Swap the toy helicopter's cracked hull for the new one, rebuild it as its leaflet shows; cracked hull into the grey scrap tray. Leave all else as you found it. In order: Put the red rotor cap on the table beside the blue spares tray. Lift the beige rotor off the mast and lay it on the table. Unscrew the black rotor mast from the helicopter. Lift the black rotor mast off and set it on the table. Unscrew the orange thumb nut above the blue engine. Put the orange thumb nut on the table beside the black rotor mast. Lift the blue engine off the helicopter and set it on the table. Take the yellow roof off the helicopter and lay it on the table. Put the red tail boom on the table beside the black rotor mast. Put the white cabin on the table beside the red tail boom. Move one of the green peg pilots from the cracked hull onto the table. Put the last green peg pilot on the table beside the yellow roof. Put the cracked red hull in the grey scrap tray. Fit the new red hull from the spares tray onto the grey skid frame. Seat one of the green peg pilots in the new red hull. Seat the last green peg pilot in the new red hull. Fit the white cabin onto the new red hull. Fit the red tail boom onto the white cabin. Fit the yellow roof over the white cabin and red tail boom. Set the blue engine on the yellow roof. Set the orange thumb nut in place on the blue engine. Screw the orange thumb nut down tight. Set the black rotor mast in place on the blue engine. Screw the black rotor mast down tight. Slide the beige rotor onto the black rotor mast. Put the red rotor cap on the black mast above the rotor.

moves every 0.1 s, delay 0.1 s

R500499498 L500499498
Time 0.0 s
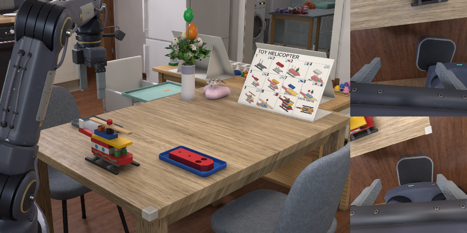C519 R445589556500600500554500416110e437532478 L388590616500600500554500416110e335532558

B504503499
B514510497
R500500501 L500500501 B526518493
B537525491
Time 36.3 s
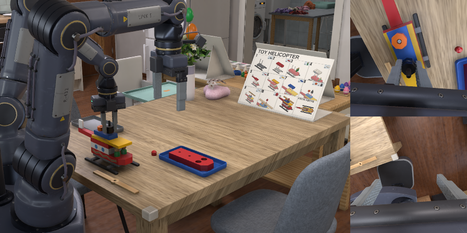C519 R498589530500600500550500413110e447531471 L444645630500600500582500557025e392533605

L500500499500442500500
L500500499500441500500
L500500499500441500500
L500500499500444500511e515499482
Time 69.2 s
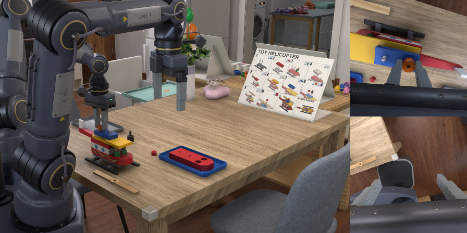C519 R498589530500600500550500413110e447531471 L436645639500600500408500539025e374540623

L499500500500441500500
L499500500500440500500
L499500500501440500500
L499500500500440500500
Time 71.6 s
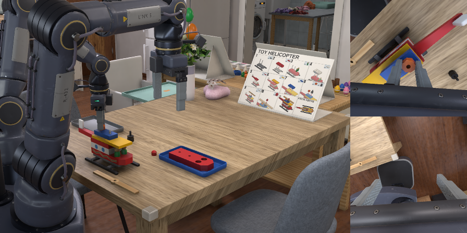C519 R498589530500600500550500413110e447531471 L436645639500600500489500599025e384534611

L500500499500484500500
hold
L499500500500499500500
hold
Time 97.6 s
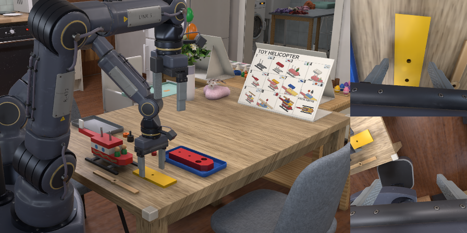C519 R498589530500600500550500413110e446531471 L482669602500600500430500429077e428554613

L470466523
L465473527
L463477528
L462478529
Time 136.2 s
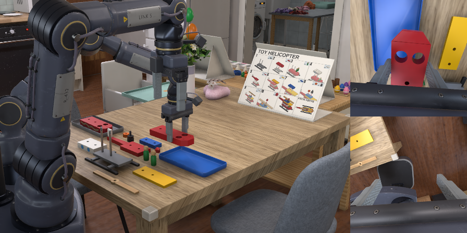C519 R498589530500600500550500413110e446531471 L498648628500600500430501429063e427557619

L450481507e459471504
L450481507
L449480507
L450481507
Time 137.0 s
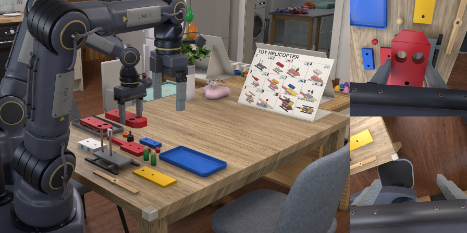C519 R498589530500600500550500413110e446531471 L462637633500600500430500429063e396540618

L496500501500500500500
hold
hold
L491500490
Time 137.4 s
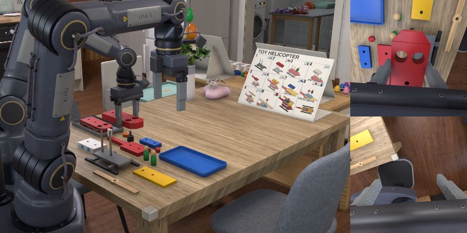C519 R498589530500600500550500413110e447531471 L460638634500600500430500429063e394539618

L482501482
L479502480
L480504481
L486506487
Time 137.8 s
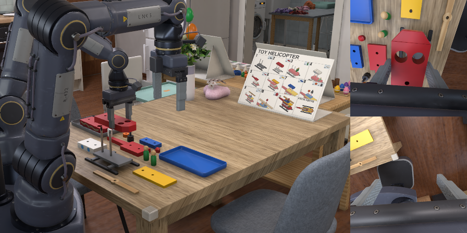C519 R498589530500600500550500413110e446531471 L453639627500600500430500429063e390537615

L492508492
L496509496
L498508499
L499504500
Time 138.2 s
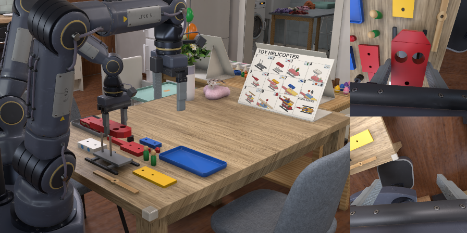C519 R498589530500600500550500413110e447531471 L450643624500600500430500429063e389537615

hold
hold
L499509500
L499520500
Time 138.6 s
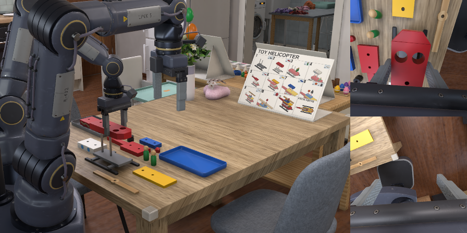C519 R498589530500600500550500413110e447531471 L451644624500600500430500429063e389537615

L500526500
L499531500
L499537499
L499544498
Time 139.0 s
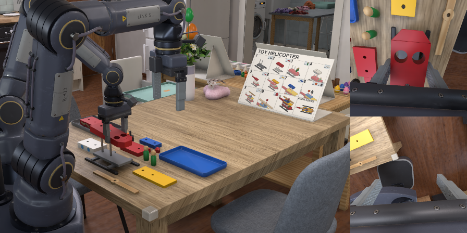C519 R498589530500600500550500413110e447531471 L450654624500600501430501428063e396540618

L499540498
L499532498499500499515
R499499500 L500500500500500500500
hold
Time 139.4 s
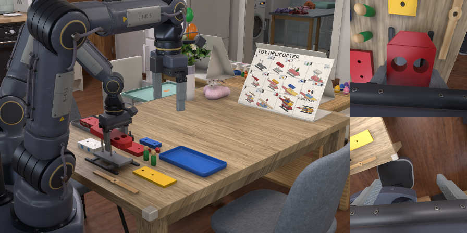C519 R498589530500600500550500413110e447531471 L451658624500600501430501428063e399541619

hold
hold
L499499500500500500485
hold
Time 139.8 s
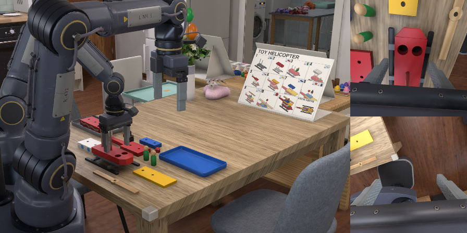C519 R498589530500600500550500413110e447531471 L451659625500600501430501428078e399541619

hold
R499500499
hold
L501497500500498500515
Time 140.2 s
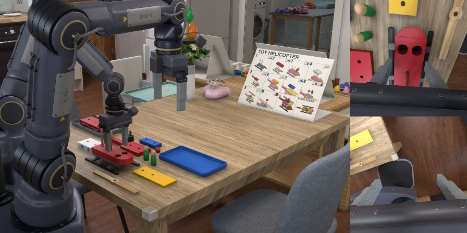C519 R498589530500600500550500413110e446531471 L451659625500600501430501428063e399541619

L505488499499494500500
L511481499499489499470
L518482500499486499500
L524488500500482500500
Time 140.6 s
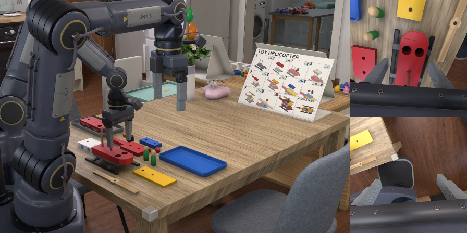C519 R498589530500600500550500413110e446531471 L456652625500600500442500419078e399540618

L530492500500472500500
L534494500500464500500
L536496501500460500500
L533499501500463500500
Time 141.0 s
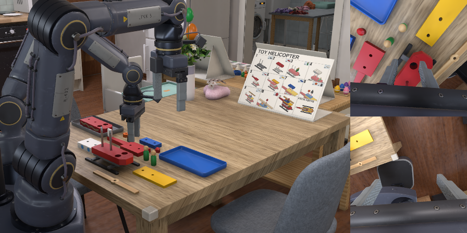C519 R498589530500600500550500413110e446531471 L470650625500600500487500401033e409543615

L530502500500472500500
L525507500500481499500
L518513500500485499500
L510515501501489500500
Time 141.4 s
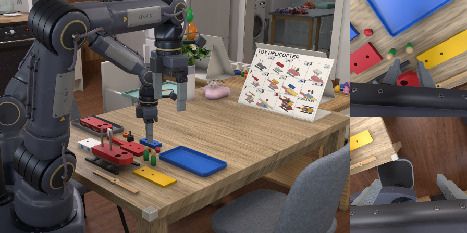C519 R498589530500600500550500413110e446531471 L481653625500600500521500402033e419547613

L504509500501494500500
L501502499
hold
hold
L499513500499501499500
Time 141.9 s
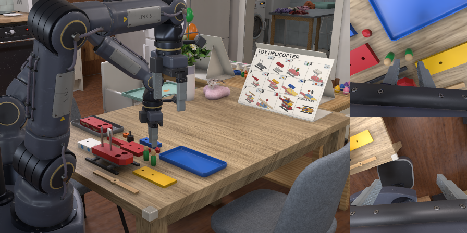C519 R498589530500600500550500413110e446531471 L483656625500600500527501404033e422549612

L500525500
L499530500
L500526500500500500476
L499516500
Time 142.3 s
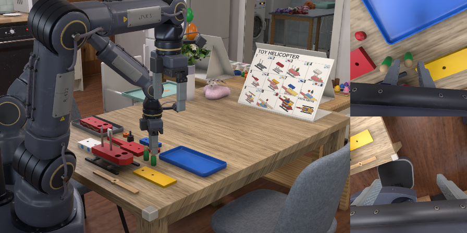C519 R498589530500600500550500413110e446531471 L483666625500600499526499403033e427554615

L499506500
hold
hold
hold
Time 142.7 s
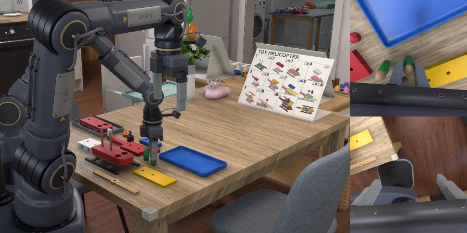C519 R498589530500600500550500413110e446531471 L483669625500600499526499403019e428555615

hold
hold
L498487499
L494473498
L484463496
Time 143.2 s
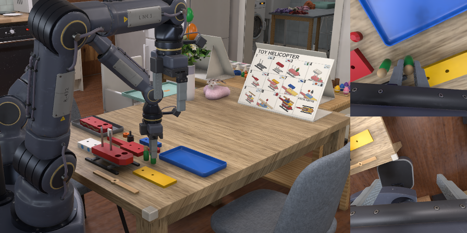C519 R498589530500600500550500413110e446531471 L482663625500600500526500403019e425552614

L472461493
L461466491500499500500
L456472490
L462480491
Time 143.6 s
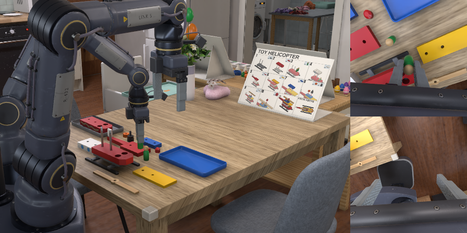C519 R498589530500600500550500413110e446531471 L469650622501600500527500404019e412542612

L472486494
L485493496
hold
hold
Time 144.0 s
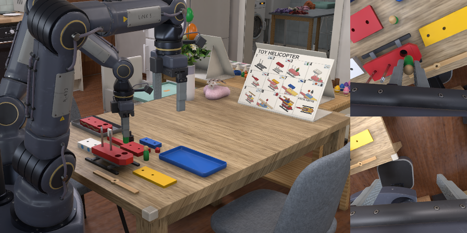C519 R498589530500600500550500413110e447531471 L459645620501600500527499404019e399536609

hold
L490504497500499500500
L482509495
L484511495
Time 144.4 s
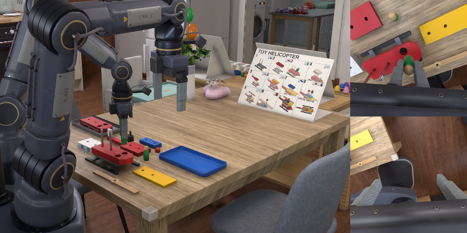C519 R498589530500600500550500413110e447531471 L457646619500600499528499404019e399536609

L488512496
L492513497
L495514498
L498513499
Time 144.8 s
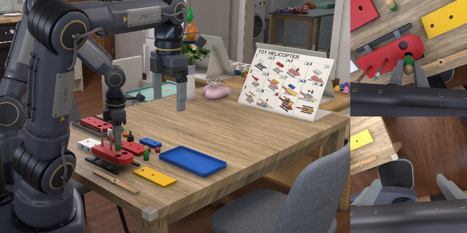C519 R498589530500600500550500413110e447531471 L452653618500600500528499404019e400537610

L499512500
L499510500
L499508500
hold
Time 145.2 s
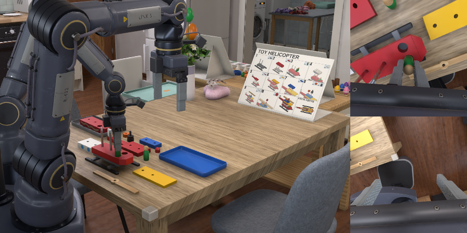C519 R498589530500600500550500413110e446531471 L452658618500600499528499404019e403538611

hold
hold
L499506499
L499512499500500500515
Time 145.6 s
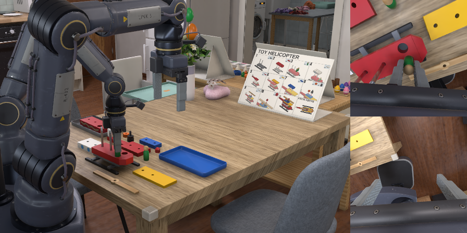C519 R498589530500600500550500413110e446531471 L452659618500600500528499404019e404539611

L500510500
L500504500
hold
hold
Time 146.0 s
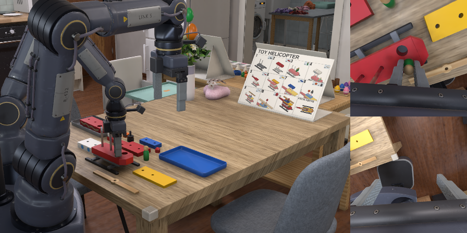C519 R498589530500600500550500413110e446531471 L452662618500600499528499404030e406540612

hold
hold
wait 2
L499494500
L499487500
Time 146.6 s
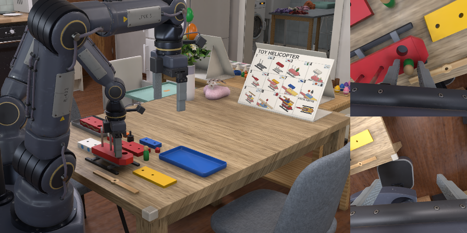C519 R498589530500600500550500413110e446531471 L452661618500600499528499404034e406539611

L499481499
L500477500
L507474506
L515476512
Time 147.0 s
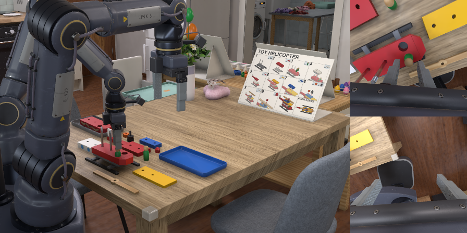C519 R498589530500600500550500413110e446531471 L454651619500600500528500404034e399537610

L526485521
L535495529500501500500
L538505532
L535511529
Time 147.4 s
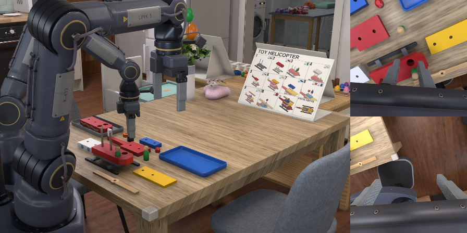C519 R498589530500600500550500413110e447531471 L465648628500600499527499404034e404539612

L525517521
L513519511
L505512504
hold
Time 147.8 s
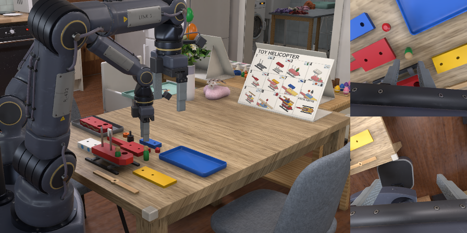C519 R498589530500600500550500413110e446531471 L475656636500600499527499404034e416548618

hold
hold
L500513500
L500526500501501500500
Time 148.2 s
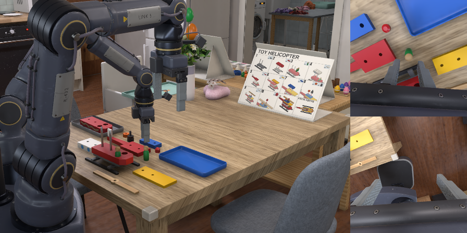C519 R498589530500600500550500413110e446531471 L475656636500600500527499404034e416548617

L500531500
L500525499500500500476
L499516499
L499505500
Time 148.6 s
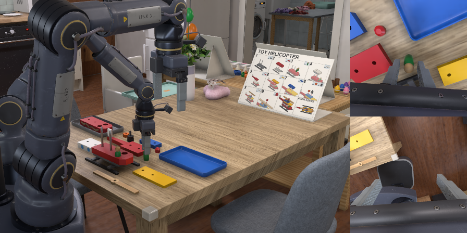C519 R498589530500600500550500413110e446531471 L476669636500600500526500403034e423554620

hold
hold
hold
hold
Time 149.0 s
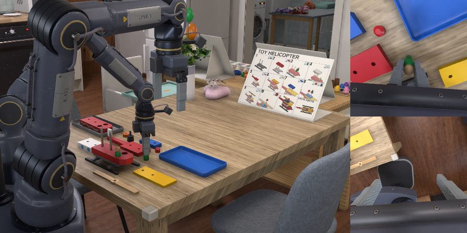C519 R498589530500600500550500413110e446531471 L475669637500600500526500403019e423554620

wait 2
L499488499
L497476497
L491466492
L484462486
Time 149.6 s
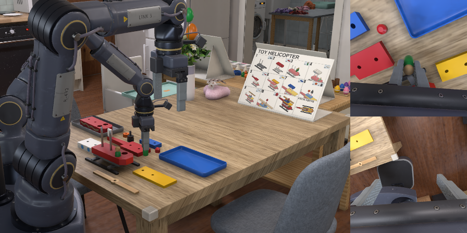C519 R498589530500600500550500413110e446531471 L474660635500600500526500403019e418549618

L477464480500499500500
L472471477
L474478479
L480484484
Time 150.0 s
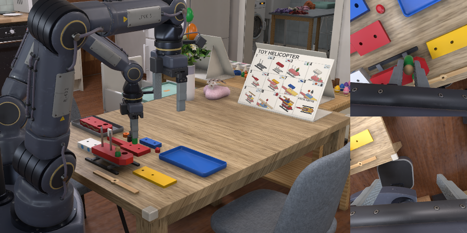C519 R498589530500600500550500413110e446531471 L464647626501600500527500404019e404539612

L490492491
hold
hold
hold
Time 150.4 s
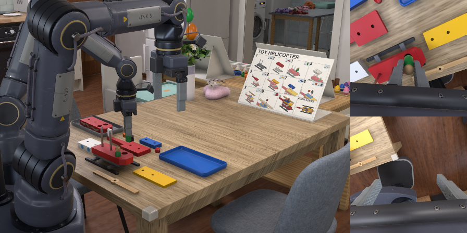C519 R498589530500600500550500413110e447531471 L461645624500600500527500404019e401538611

L494505498500499500500
L489512497
L490514498
L494513499
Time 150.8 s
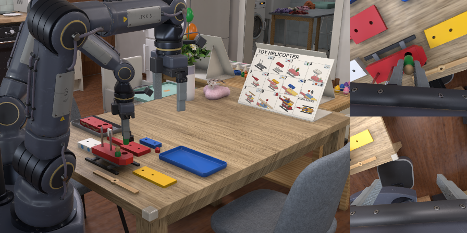C519 R498589530500600500550500413110e446531471 L458649623500600500528500404019e402538611

L497512499
L497512499
L498511499
L499510500
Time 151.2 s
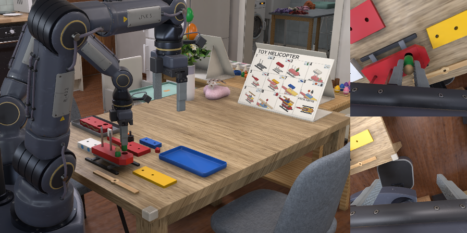C519 R498589530500600500550500413110e446531471 L457655623500600500528500404019e404539612

L500509500
L499507499
L499503499
hold
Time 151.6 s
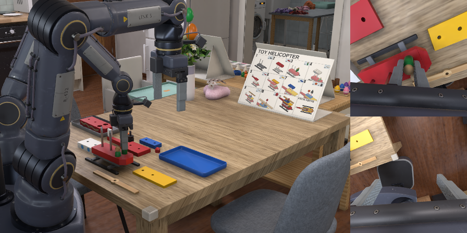C519 R498589530500600500550500413110e446531471 L457658623500600500528500404019e407540613

hold
L500506500
L500512500500500500515
L499510500
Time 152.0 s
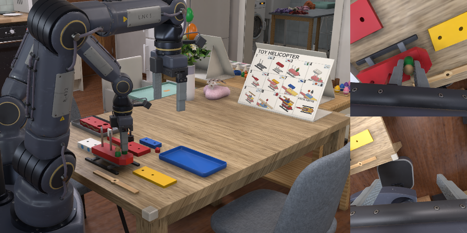C519 R498589530500600500550500413110e446531471 L458661623500600500528500404019e409542613

hold
L499500499
hold
hold
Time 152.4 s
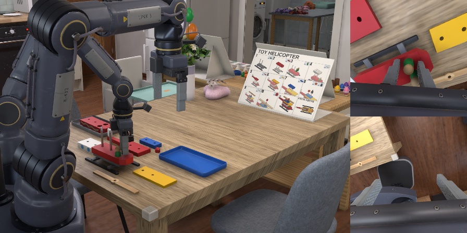C519 R498589530500600500550500413110e446531471 L458662623500600500528500404034e409542613

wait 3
L499494500
L499488500
L499481499
L499475501500501500500
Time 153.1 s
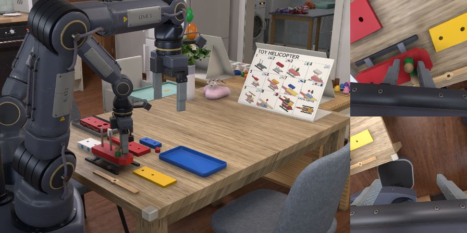C519 R498589530500600500550500413110e446531471 L457660623500600500528500404034e408541613

L493468507500505500500
L486464515500510500540
L476470526500517500540
L469481534500522500540
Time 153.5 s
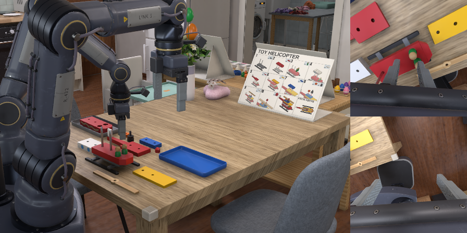C519 R498589530500600500550500413110e446531471 L453645628500600500517500401034e393536612

L465490538500524500540
L464495539500525500540
L465500539500527500536
L464504540501529500500
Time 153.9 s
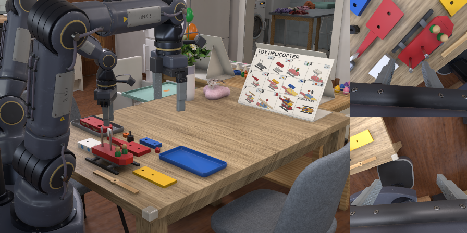C519 R498589530500600500550500413110e447531471 L441641642500600500486500401059e384535614

L467513536501527500500
L470523533501525500500
L476535526500522501500
L483542518500518501500
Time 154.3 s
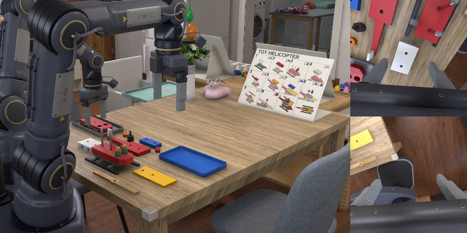C519 R498589530500600500550500413110e447531471 L425649660500600500444500417081e382539621

L490539509501513500500
L496529503501509499500
L499515500501505500500
hold
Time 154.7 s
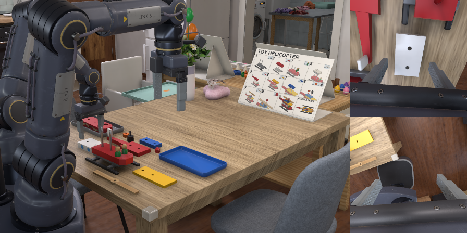C519 R498589530500600500550500413110e447531471 L421663664500600500431500428081e386544628

hold
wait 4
L500499499
hold
hold
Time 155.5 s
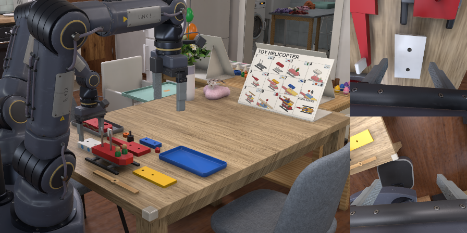C519 R498589530500600500550500413110e447531471 L422664664500600500430500429081e386545629

hold
L499509499
L499519499
L500522499500499500500
L500518499500499499472
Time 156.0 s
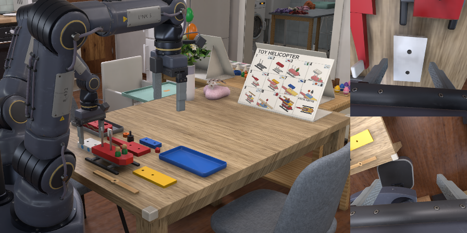C519 R498589530500600500550500413110e447531471 L422670664500600500430500429081e389548632

L499512499
L499505499500500500500
hold
hold
